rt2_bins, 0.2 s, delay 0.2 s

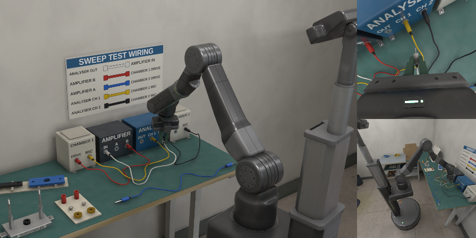R 666 -167 90, 23 -14 -96, -50 -87 1, 12. Base. Camera -657 1202 989, 62 -68 -39, -73 -68 4

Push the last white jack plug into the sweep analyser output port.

0 147 136 119 127 128 156 255 128 128 128
